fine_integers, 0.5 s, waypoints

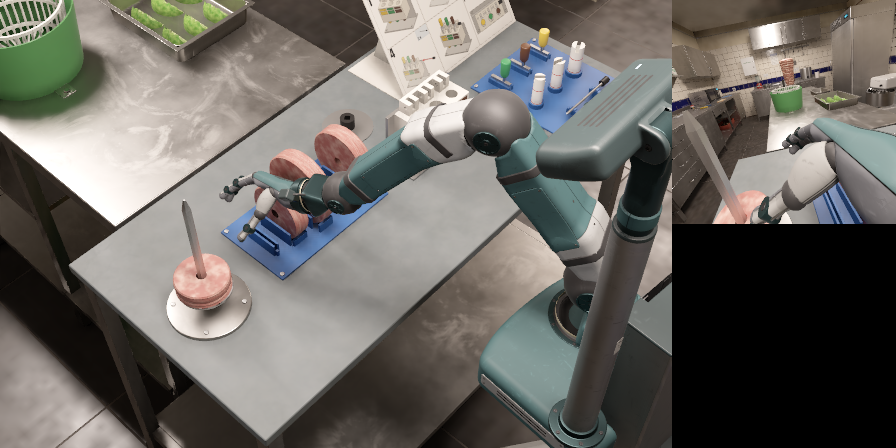R 637 321 206, 30 74 -59, 94 -34 6, 88, tips 15 -5 125, 21 98 125, 4 99 125. Base. Camera -429 904 1535, 52 -40 -75, -65 -76 -4
63749,32090,20565,-19803,-14392,-10491,8807,1526,-470,12481,2139,9813,12539,381,9862,12534,0,0,0

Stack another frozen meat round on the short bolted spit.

65754,27145,24581,-19829,-21459,-785,6322,1531,722,12481,2138,8417,12540,382,8471,12533,0,0,-4
